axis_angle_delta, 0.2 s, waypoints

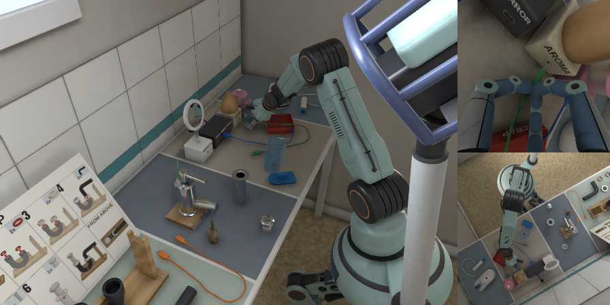R 381 -514 31, 56 -33 -76, -12 -94 32, 0, tips 0 -10 134, 4 2 131, -6 8 133. Base. Camera 198 724 855, 17 -77 -62, -98 -19 -3

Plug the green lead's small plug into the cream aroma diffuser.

position: 0.6 -0.2 0.0; rotation: -0.63 0.77 -0.09 0.1; gripper: 0.0; thumb: 0.0 1.2 -0.9; index: -1.1 -0.6 -0.9; middle: 1.2 -1.1 -1.1
base: 0.0 0.0 0.0
